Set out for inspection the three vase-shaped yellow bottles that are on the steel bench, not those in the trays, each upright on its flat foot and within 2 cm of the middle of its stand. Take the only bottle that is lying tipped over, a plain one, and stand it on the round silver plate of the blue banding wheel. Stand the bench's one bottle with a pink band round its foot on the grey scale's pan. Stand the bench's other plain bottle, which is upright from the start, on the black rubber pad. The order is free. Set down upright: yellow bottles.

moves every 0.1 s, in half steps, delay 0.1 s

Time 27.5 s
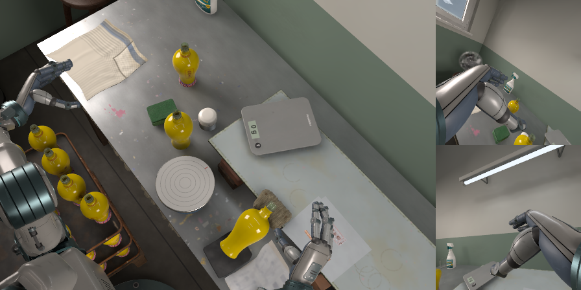C565 R548734313485534593568435535093t515490622i521603619m504605623r487605619l472601598e522734176 L413729397590532528523517404093t515510622i521397619m504395623r487394619l472398598e421675307

hold
Rt500498500i500502499
Rt500491498i500510495m500506497r500503499
Rt499482493i500518490m500513492r500507497l499506496
Rt499478487i500522484m500519487r500519488l499511492
Rt501482485i500515487m500517486r500520485l498517485
Rt499491491i500508492r500516487l498515485
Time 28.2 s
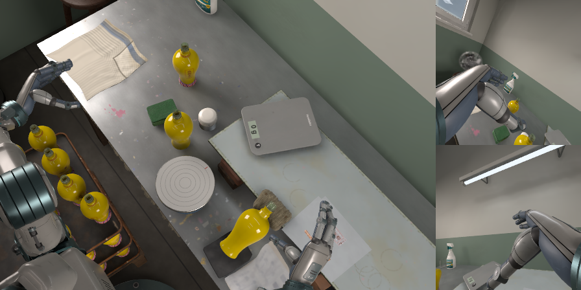C565 R548734313485534593568435535093t514469613i521625606m504621613r487619612l471610593e522734176 L413729397590532528523517404093t515510622i521397619m504395623r487394619l472398598e421675307

Rt501497495i500504495m500508493r500507493
Rt500499498m500505496r500505494l499504494
Rt501500499i500499500m500501499r500501499
R495506504498502503500t500508507i500487511m500488510r500487510l503490511
R491516511496506507500t500511510r500488510l503490511
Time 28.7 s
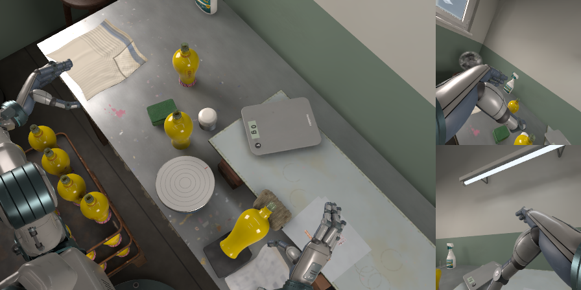C565 R548734313485534593568436535093t515463605i521629601m504630604r487631601l469622579e522734176 L413729397590532528523517404093t515510622i521397619m504395623r487394619l472398598e421675307

R487530518492510514500t500511509i500487510m500488510r500488509l502491510
R485540523488516521500t500508504m500495503r500495503
R484546525484520525500m500496503r500497503
R487546523484520525500
R489546519484520525500t500502500r500499501
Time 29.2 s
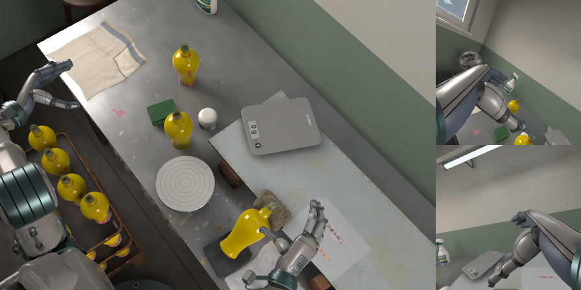C565 R545744319490541591582452530093t515477617i521614613m504616616r487616613l471611591e524723182 L413729397590532528523517404093t515510622i521397619m504395623r487394619l472398598e421675307

R491546516483522527500t500501500
R492544514483522527500t500503502i500498501m500498501
R493544512483522527500t500501500i500500499m501500500
R492542509483520527500i500501500m500501500
R494542506484520525500m500501500
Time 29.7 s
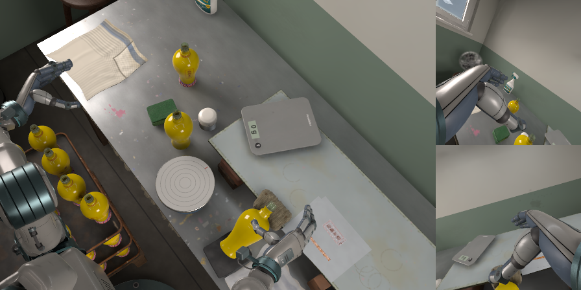C565 R543756322496552585596479517093t515480617i521613613m504615617r487615614l471611591e523706196 L413729397590532528523517404093t515510622i521397619m504395623r487394619l472398598e421675307

R494542499482520524500
R492542493481522526500
R490538490483522527500
R487536486484522525500e491482525
R485534482484520525500e492488518
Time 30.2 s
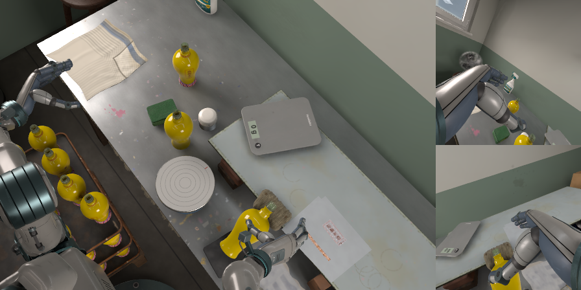C565 R541768321498564577600504499093t515480616i521614613m504615617r487615614l471611591e519697208 L413729397590532528523517404093t515510622i521397619m504395623r487394619l472398598e421675307

R482532479483520527500
R480528475483520527500
R476528473483520527500
R472526473483522527500
R470526472483522527500
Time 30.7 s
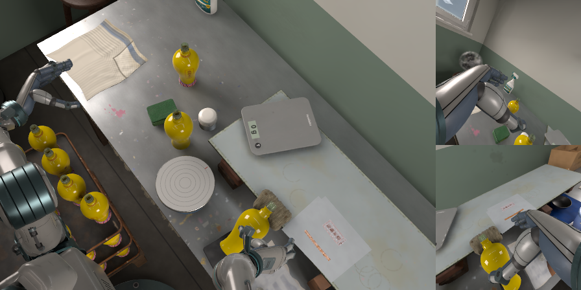C565 R535776314495574567594527478093t515480616i521614613m504615617r487615614l471611591e516693212 L413729397590532528523517404093t515510622i521397619m504395623r487394619l472398598e422675307

R468528475484520525500
R466532479485518526500
R472532489487516523500
R481528501489512515500
R490520506492508509500
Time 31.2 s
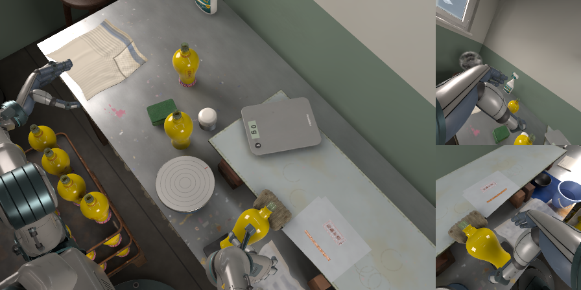C565 R527784309489580559580542457093t515480616i521614613m504615617r487615614l471611591e517694216 L413729397590532528523517404093t515510622i521397619m504395623r487394619l472398598e421675307

hold
hold
hold
hold
R501502503t500501501i500498501m500498501r500498501l500499501
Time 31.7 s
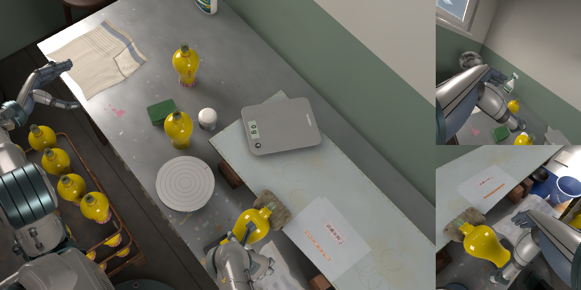C565 R526786309488581557578544455093t515480616i521614613m504615617r487615614l471611591e518694219 L413729397590532528523517404093t515510622i521397619m504395623r487394619l472398598e422675307

R501512510t500504502i500497501r500496502l500496503
R500524521t500507503i500494503m500497501
R496540535t500501500i500497501m500497501
R496556544t500503501m500499500r500499501
R494562547t500509502i500495501m500496501
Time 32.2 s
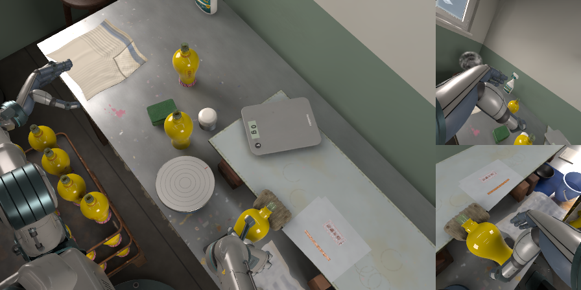C565 R526793315488581557578544455093t515484618i521609616m504612619r487612616l471607594e520696226 L413729397590532528523517404093t515510622i521397619m504395623r487394619l472398598e422675307

R492560546t500499500i500501500m500499501
R494548536t500503501i500499501m500499501
R494534522t500495499i500503500m500501500
R497516510m500501500
hold
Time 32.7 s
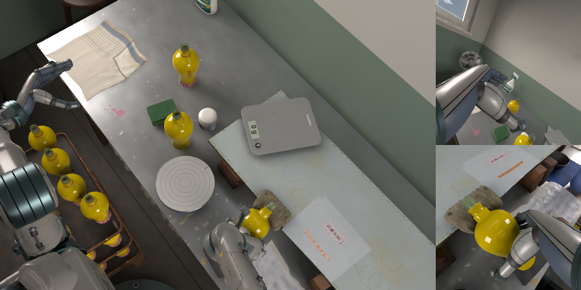C565 R524806324488581557578544455093t515487619i521609616m504610620r488611616l471607594e522703242 L413729397590532528523517404093t515510622i521397619m504395623r487394619l472398598e422675307

hold
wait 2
Rt500504503i500492504m500495503r500495503l500495503
hold
Rt500505503i500493503m500495503r500494502l500496503
Rt500505501i500499501m500494501r500493501l500497502
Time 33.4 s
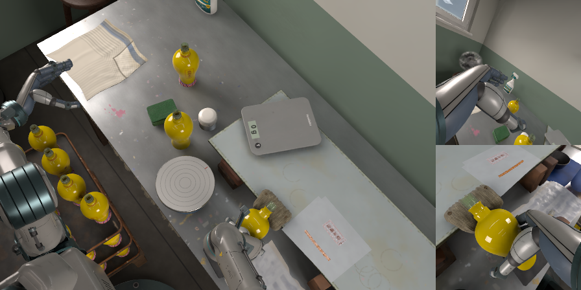C565 R524806325488581557578544455093t515487621i521603619m504607622r488607619l471603597e522703242 L413729397590532528523517404093t515510622i521397619m504395623r487394619l472398598e421675307

Rt500505500i500501499m500494500r500495500
Rr500495500l500498501
Rm500495500r500495500
Rt501505500m500494500r500495500
Rt501506500m500494500r500495500
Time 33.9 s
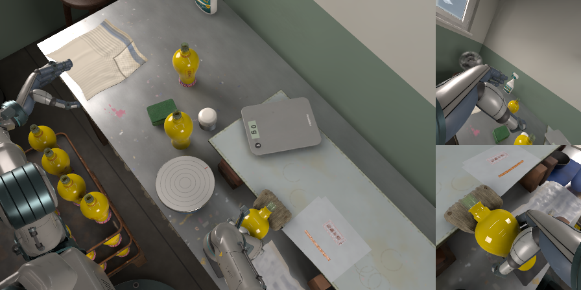C565 R524806325488581557578544455093t514493622i521604619m504599623r488598619l471600599e522703242 L413729397590532528523517404093t515510622i521397619m504395623r487394619l472398598e421675307

Rt500505500m500495500r500495500
Rt500505500m500495500r500495500
Rt500505500m500495500r500495500l500504498
Rt500505500m500495500r500495500
Rt500504500m500495500r500495500
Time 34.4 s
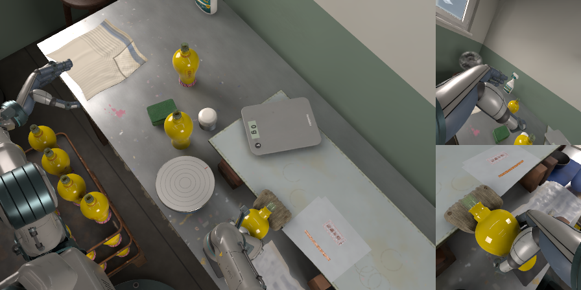C565 R524806325488581557578544455080t515502622i521604619m504590623r488590619l471602598e522703242 L413729397590532528523517404093t515510622i521397619m504395623r487394619l472398598e421675307

Rt500503500m500499500r500495500
Rt500503500r500495500
Rr500495500
Rt500505500i500496501m500497500r500506500l500498501
Rt501519499i500488503m500493500
Rt502533495i500482504m500489499r500505500
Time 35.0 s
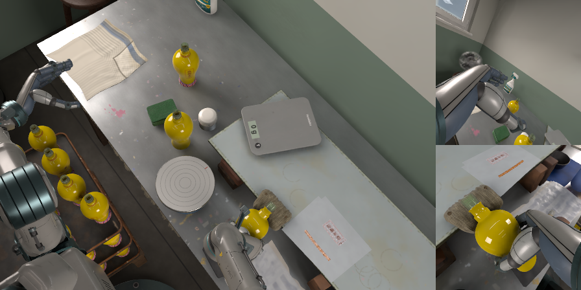C565 R524806325488581557578544455075t515506622i521603619m504589623r488586619l471603597e522703242 L413729397590532528523517404093t515510622i521397619m504395623r487394619l472398598e421675307

Rt502536493i500483503m500487498r500501500
Rr500495500l500501499
hold
Rt503535492m500487499r500498500
Rr500504500
hold
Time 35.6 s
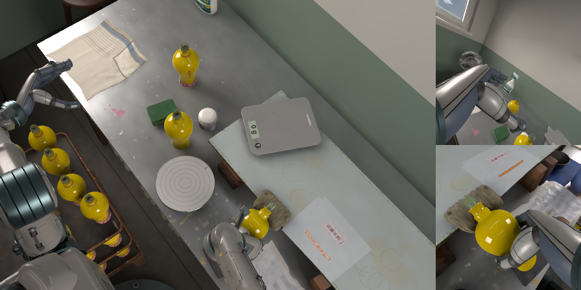C565 R524806325488581558578544455069t515509623i521598621m504588623r488587619l471603597e522703242 L413729397590532528523517404093t515510622i521397619m504395623r487394619l472398598e421675307

hold
R495484502r500496500
R485464503
R471446511506494497500
R457438519513488493500m501486498r500503500
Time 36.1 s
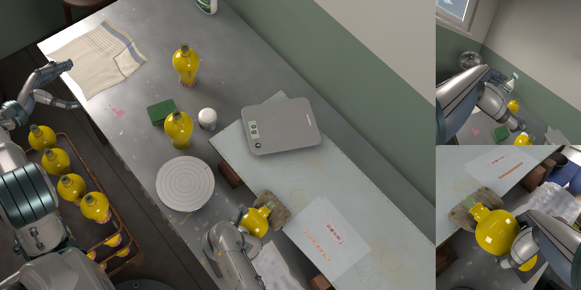C565 R523803325488581557578544455069t515509623i521598620m503588623r488587620l471603597e521702241 L413729397590532528523517404093t515510622i521397619m504395623r487394619l472398598e421675307

R452444524520482493500
R455452527524478490500
R459460528526476490500i499485503r500497500
R463466525526478490500
R463468525526476490500
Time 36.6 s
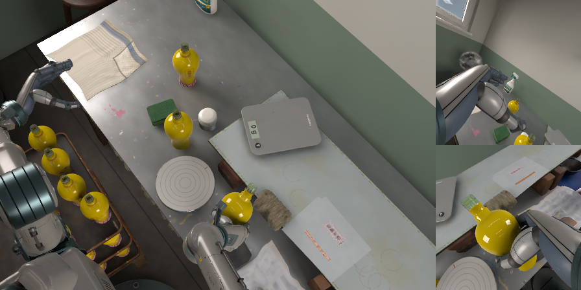C565 R511789332483571569587543476069t515509623i521599620m504588623r488589620l471603597e517696238 L413729397590532528523517404093t515510622i521397619m504395623r487394619l472398598e421675307

R463470525526476490500m501487498r500503500
R464470523526476490500
R467472523526478490500
R466474524526478490500i500483503r500497500
R465476526526476490500t505534492r500495500
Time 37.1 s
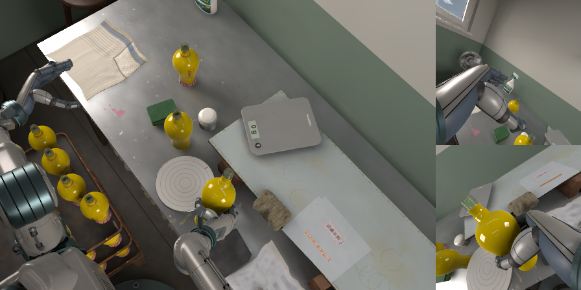C565 R501781339474555579593536506070t514509623i521600620m504588623r488590620l471603597e518697236 L413729397590532528523517404093t515510622i521397619m504395623r487394619l472398598e421675307

R464478528526476490500
R463482529526476490500t505535492r500503500
R462490534526476490500
R462496538526478490500
R463506541529476489500i499485503r500497500
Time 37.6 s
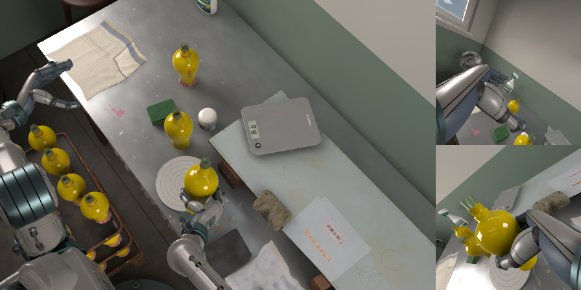C565 R491776348460539583591522534069t514509623i521598620m504588623r488589620l471603597e523704240 L413729397590532528523517404093t515510622i521397619m504395623r487394619l472398598e422675307

R462516543527476488500
R466530540524478490500
R472536537523480492500r500503500e508568546
R482538524516488495500
R490534510508494498500
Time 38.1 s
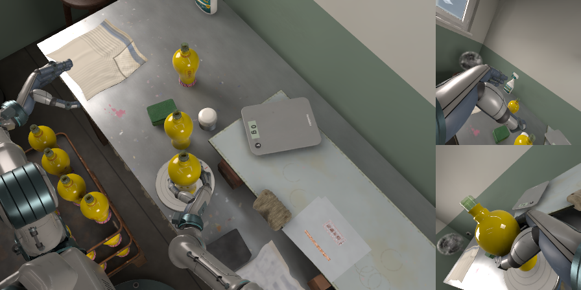C565 R481781359446524580583503556070t514508623i520599620m504588623r488588620l471603597e527720253 L413729397590532528523517404093t515510622i521397619m504395623r487394619l472398598e422675307

R496520503r500497500
hold
hold
Rt506536492r500503500
hold
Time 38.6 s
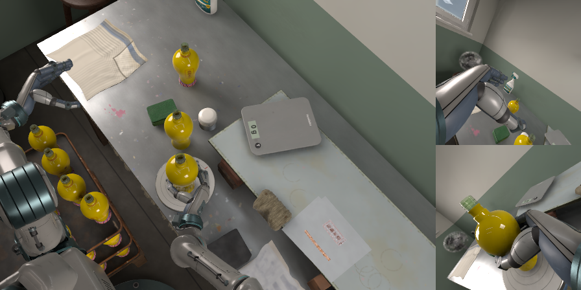C565 R479786361444522580582500558070t514508623i520599620m504588623r488587620l471603597e528726256 L413729397590532528523517404093t515510622i521397619m504395623r487394619l472398598e421675307

R500504500
R499508502503500499500i500485503r500496500
R499510502504500500500
R500510500
R498510499502500501500r500504500
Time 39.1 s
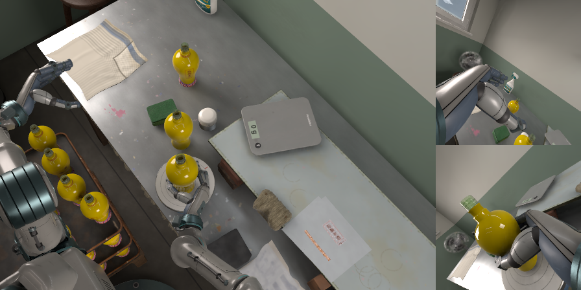C565 R479788361444520580582499558070t515508623i520599620m504587623r488587620l471603597e528728256 L413729397590532528523517404093t515510622i521397619m504395623r487394619l472398598e421675307

R498510499
R500498500
Rm500488499r500496500
R500498500
hold
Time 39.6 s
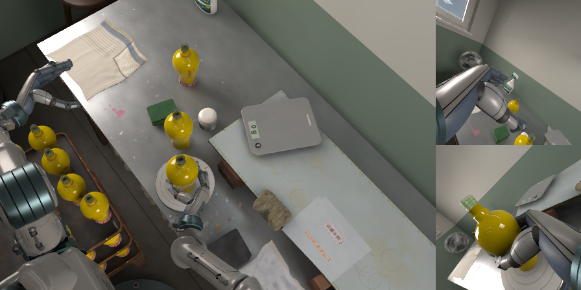C565 R479788361444520580582499558070t515508623i521599620m504587623r488588620l471603597e528729257 L413729397590532528523517404093t515510622i521397619m504395623r487394619l472398598e421675307

Rr500504500
hold
hold
Rr500496500
Lt500502500i500498499m500499500
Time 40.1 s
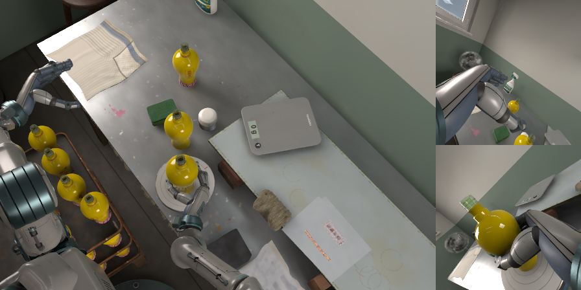C565 R479788361444520580582499558070t515508623i520599620m504587623r488590620l471603597e528729257 L413729397590532528523517404093t515510622i521397619m504395623r487394619l472398598e421675307

Lt500509498i500490495m500494497r500497499l500499500
Rr500504500 Lt498518493i500480488m500485491r500491495l499494496
Lt500522487i500476483m500479486r500480487l499489492
Lt501518485i500485486m500481485r500481486l498484485
Rt504536492r500496500 Lt500509491i500493492m500490491r500486488l498485485
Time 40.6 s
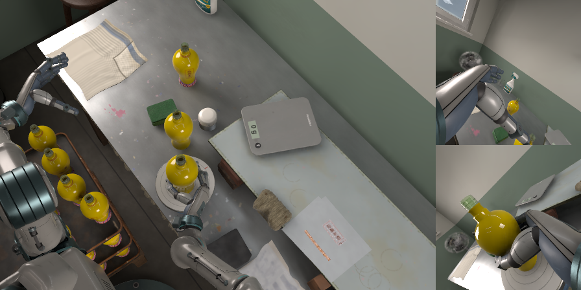C565 R479788361444520580582499558070t515508623i520599620m504587623r488590620l471603597e528729257 L413729397590532528523517404093t514531613i521374605m504377612r487379611l471390592e421675307

Lt500503495i500498496m500494493r500495494
Lt500501498m500497497r500495495
Rt504534493i500486503r500503500 Lt500500499i500501501m500501500r500499499
Rt502517498i500493502m500495500r500502500 L504506509t500491507i500512511m500512511r500510509l501504505e510504515
R501500498t500499500i500501500m500501500r500501500 L512514523498500503500t500489509e528510541
